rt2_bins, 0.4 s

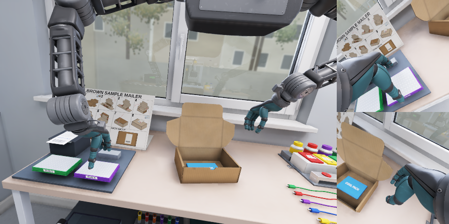R 27 -175 1023, -20 21 -96, 94 31 -13, 40, tips 15 19 125, 21 74 126, 4 75 126, -13 75 122. L -166 405 918, 0 -1 -100, -100 -1 0, 96, tips 15 9 124, 21 -102 125, 4 -103 125, -13 -103 122. Base. Camera -611 145 1230, 96 7 -27, 10 -99 9

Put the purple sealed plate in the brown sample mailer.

0 128 128 128 128 128 128 148 128 128 128 128 128 128 128 128 128 128 128 128 128 129 126 129 129 127 0 128 128 128 128 128 128 128 128 128 128 128 128 128 128 128
